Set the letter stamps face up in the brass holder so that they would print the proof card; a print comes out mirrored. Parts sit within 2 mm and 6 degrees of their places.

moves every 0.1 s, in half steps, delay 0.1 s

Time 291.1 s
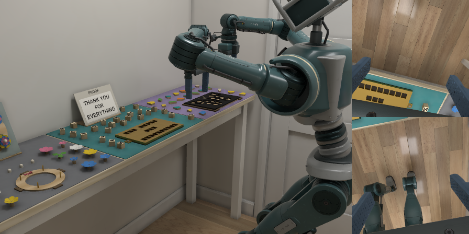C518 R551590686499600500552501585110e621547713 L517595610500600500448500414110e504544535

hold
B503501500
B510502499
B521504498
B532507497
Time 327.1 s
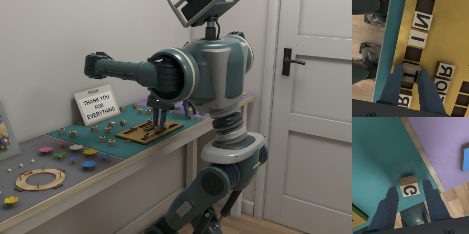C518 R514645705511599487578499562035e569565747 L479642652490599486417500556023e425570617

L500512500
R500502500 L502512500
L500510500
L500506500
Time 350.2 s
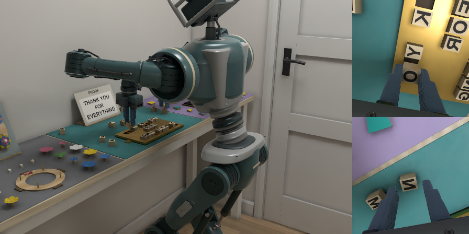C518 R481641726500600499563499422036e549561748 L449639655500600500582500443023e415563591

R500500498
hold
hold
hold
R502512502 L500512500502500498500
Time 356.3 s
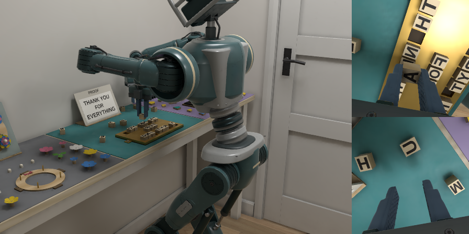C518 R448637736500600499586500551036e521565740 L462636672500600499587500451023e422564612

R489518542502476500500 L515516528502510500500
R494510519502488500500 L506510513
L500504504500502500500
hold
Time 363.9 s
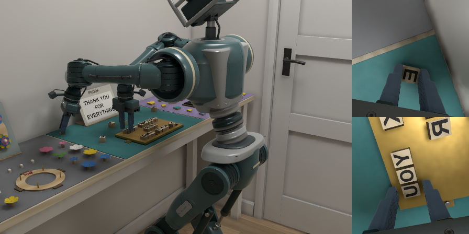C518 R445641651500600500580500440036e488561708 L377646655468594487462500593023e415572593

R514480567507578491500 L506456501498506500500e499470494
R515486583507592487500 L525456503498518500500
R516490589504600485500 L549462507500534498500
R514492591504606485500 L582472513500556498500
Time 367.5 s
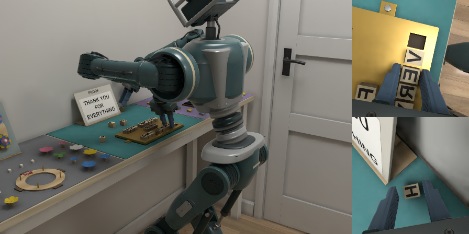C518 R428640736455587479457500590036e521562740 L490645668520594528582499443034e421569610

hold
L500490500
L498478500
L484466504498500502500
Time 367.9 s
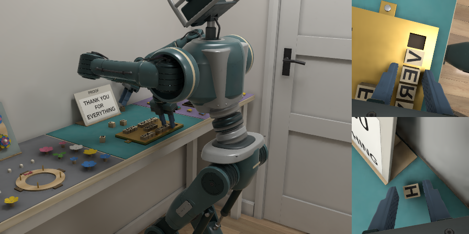C518 R428640736456587479457500590036e521562740 L490644668521594528582499443036e421568610

L467460510496498504500
L442468519491498507500e499460488
L417478527485498510500
L397488532483498512500
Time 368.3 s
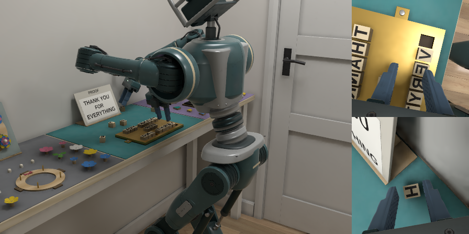C518 R428640736455587479457500590036e521562740 L483637670517595525583500444036e420561608

L387496535481496512500
L385504535481496512500
L387510535481498514500
L397518532483498514500
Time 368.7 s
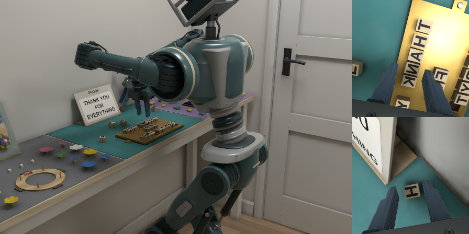C518 R428640736455587479457500590036e521562740 L459636677509599512584499446036e420559607

L412524526485498512500
L436524519489498507500
L461518510494498505500
L483508506
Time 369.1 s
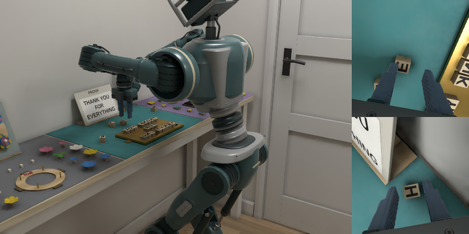C518 R428640736456587479457500590036e521562740 L440640683502600501585499447036e422563612

L494502503500500502500
hold
hold
hold
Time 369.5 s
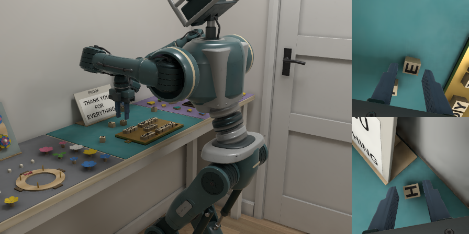C518 R428640736455587479457500590036e521562740 L438641683500600500585500448036e423563613

hold
hold
L502500500
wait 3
L500514500
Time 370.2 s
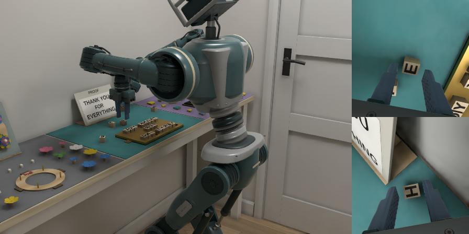C518 R428640736455587479457500590036e521562740 L438641683500600500585500447036e423563613

L502524500
L502526500
L500520500500500500481
L500514500
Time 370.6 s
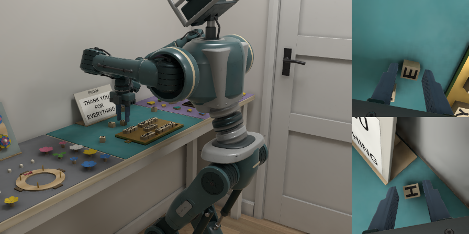C518 R428640736456587479457500590036e521562740 L438645683500600500585500447036e423565614

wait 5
L500500500500500500490
hold
hold
L500498500
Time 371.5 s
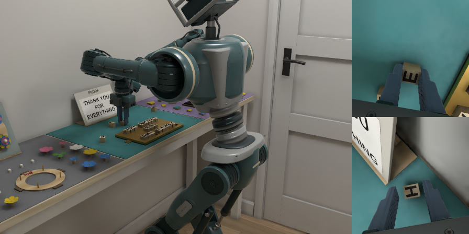C518 R428640736455587479457500590036e521562740 L438647683500600500585500447023e423566614

L500490500
L500478500
L500464500
L504456500500504500500
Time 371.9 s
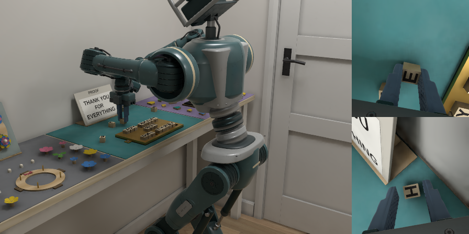C518 R428640736455587479457500590036e521562740 L438644683500600500585500447023e423565614

L514458498500520500500
L524466497498540500500e504476502
L538478496498562500500e507482507
L552488494500582500500
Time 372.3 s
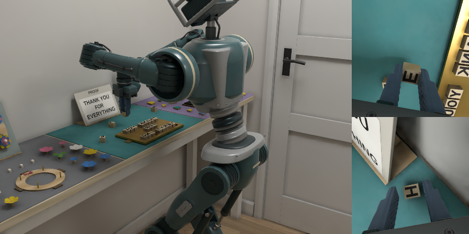C518 R428640736456587479457500590036e521562740 L442636683500600500572500431023e423560613

L560492493500594500500
L564492493498598498500
L564494495498600498500
L566496495500604500500
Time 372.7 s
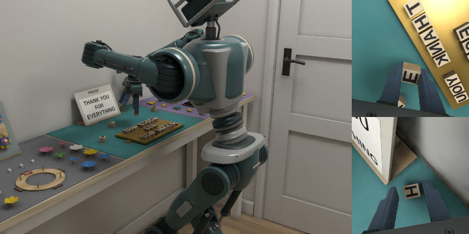C518 R428640736456587479457500590036e521562740 L455634682500600500511500401023e424559615

L566498493500602500500
L564498493500602500500e515500523
L564500493498602498500e517498524
L564502493498600498500
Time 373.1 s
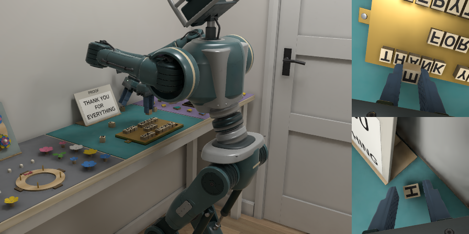C518 R428640736456587479457500590036e521562740 L469633680500600500438500421023e427560619

L566504493500602500500
L564506493500602500500
L564508493500602500500
L562512495500600500500
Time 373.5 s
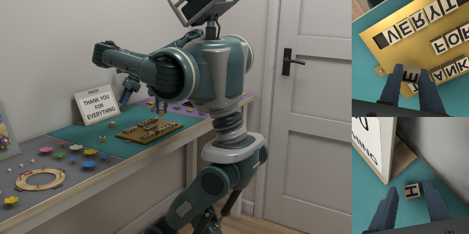C518 R428640736456587479457500590036e521562740 L483634679500600500401500485023e431561625

L558516494500592500500
L550520494500578500500
L534518496500558500500
L520514498500536500500
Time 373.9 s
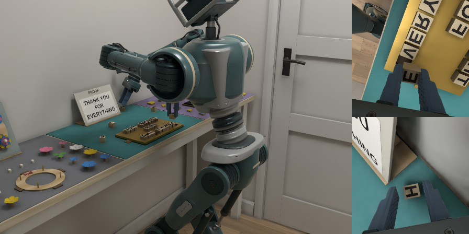C518 R428640736456587479457500590036e521562740 L495638677500600500412500547023e437564632

L508508499
L504502500500504500500
L500500500
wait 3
R498512498 L500510500
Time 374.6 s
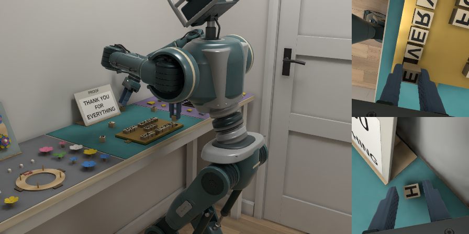C518 R428640736455587479457500590036e521562740 L496639677500600500418500557023e438565633

R496524498 L500520498500500498500
R496526498 L500522498
R498520500500502502481 L498518500
R500514498 L500514500
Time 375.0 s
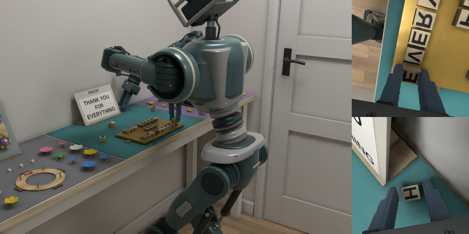C518 R428644736456587479457500590036e520564739 L496642677501600500417501556023e438567633

R500506500500500500500 L502512500
L500512500
L500512500
L500512500
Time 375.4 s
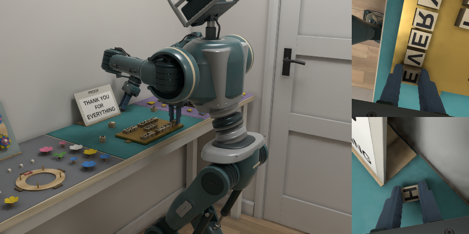C518 R428645736455587479457500590023e519565739 L496644677501600500418500557023e438568633

R500500500500500500490 L500504500500500500513
R500490500
R500478500 L500498500
R500464500500498500500 L500488500
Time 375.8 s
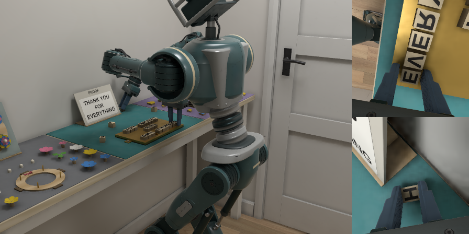C518 R428645736455587479457500590023e520565740 L496646677501600500417501557036e438569634

R504456498500494500500 L500478500
R509458491500480500500 L498468498
R518466484500462500500 L493464495500498500504
R531478474498436500500 L489470491500494500500
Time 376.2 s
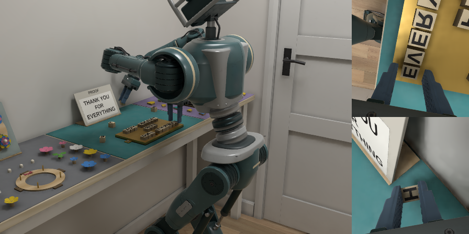C518 R429636735456587476451500587023e522561740 L496642677501600500417500556036e438567633

R540488465498416498500 L484480486500492500500
R548492460500404498500 L478486480500490500500
R550490458500396500500 L473488475500486500500
R550492458498394500500e459508478 L468486469500484500500e476482468
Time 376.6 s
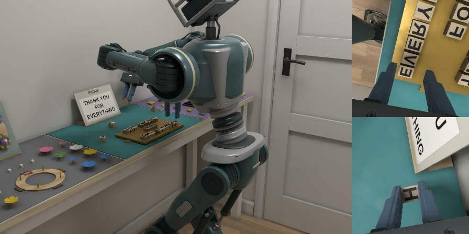C518 R437633728477587456411500547023e521565740 L493637674501600501414500552040e434564629

R550494460498396500500e453498473 L462484464498482500500e471476461
R550492462500396500500e457496473 L457484461498480500500e467480453
R548492464500394500500e459494472 L453482455500478500500
R546496465500394498500 L450480453500478500500
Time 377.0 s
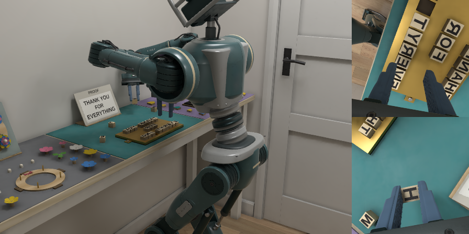C518 R448631720514587453405500470023e512565735 L485633666501600500408500540040e428560620

R542496465500394500500 L448482453500476500500
R539496467498394500500 L448482453500476500500
R537496468498394500500 L448482451498476500500
R532498466500396500500 L448484451498476500500
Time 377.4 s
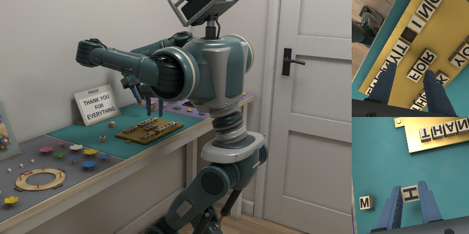C518 R457630712544587477454500411023e505563730 L474629656501600501403500523040e420556606

R526498467500396500500 L448486451500476500500
R522498467500398498500e486474481 L450486453500476500500
R520500466498396498500e488470481 L448486451498476500500
R516500462498396500500 L448488451498476500500
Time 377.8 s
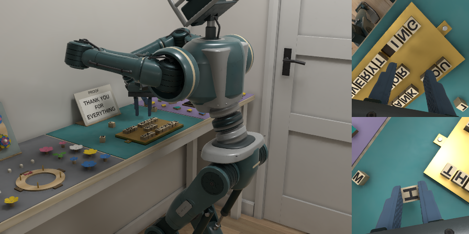C518 R463630705547587515530500405023e502558726 L463626646501600501400501505040e415555589

R514500460498396500500 L448490451500476502500
R511502458498396500500 L448490451500476502500
R509502455500396498500 L446490452498476500500e505498417
R505504451500396498500 L446492450498476500500e511496420
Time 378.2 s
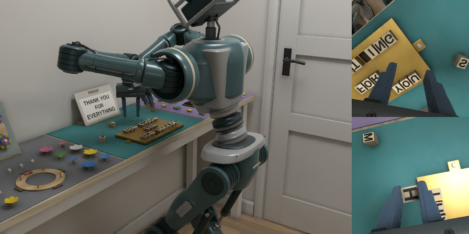C518 R467630697523587544589500454023e501553723 L452624635500600501401500487040e415555571

R504504449498398500500 L448494451500476500500
R504504447498398500500 L448494451500476500500
R504504445498396500500 L446494452500476500500
R504506443500396498500e510482503 L448496451498478500500
